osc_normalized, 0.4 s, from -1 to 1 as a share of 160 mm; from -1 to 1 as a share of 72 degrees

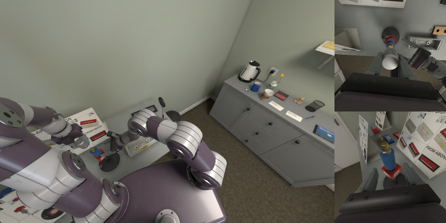R 356 297 226, 1 90 -43, 100 -1 0, 70. L 352 350 373, 0 1 -100, 22 -98 -1, 43. Base. Camera 15 -17 924, 59 -16 -79, -27 -96 0

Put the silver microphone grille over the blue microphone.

[-0.015, 0.191, -0.096, -0.008, 0.003, 0.000, -0.49, 0.000, 0.000, 0.000, 0.000, 0.000, 0.000, 0.29, 0.000, 0.000, 0.000]
